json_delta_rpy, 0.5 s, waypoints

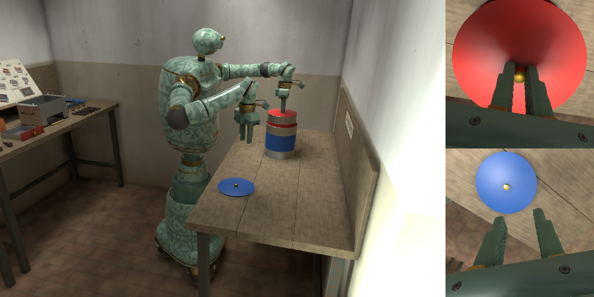R 384 -375 1066, 1 0 -100, 77 -64 0, 33. L 493 77 1072, 1 -1 -100, -1 -100 1, 14. Base. Camera 603 -1559 1537, -24 89 -39, 96 26 1

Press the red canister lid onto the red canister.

{"right": {"position": {"x": -0.7, "y": 0.0, "z": 0.2}, "rotation": {"roll": -0.2, "pitch": -0.5, "yaw": -0.5}}, "left": {"position": {"x": -0.1, "y": 0.4, "z": -38.3}, "rotation": {"roll": 0.1, "pitch": -0.6, "yaw": 0.0}, "grip": 0.00}, "base": {"forward": -0.1, "left": 0.0, "turn_left": 0.0}}
